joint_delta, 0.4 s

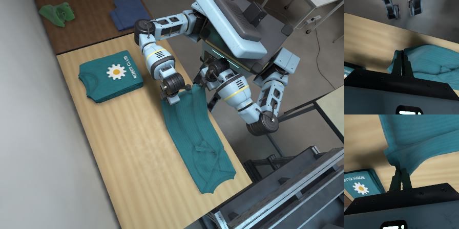R joints 127 26 -88 94 100 -101 94, 502 -114 207, -5 -9 -100, 43 90 -10, 6. L joints 123 14 -80 123 102 -91 86, 305 -10 203, -4 -9 -100, 42 90 -10, 5. Torso joints 399. Base. Camera 832 48 1005, -33 -11 -94, -60 79 12

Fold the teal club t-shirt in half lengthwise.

R500498499497500500499501 L499503500501500500498495 B503507500
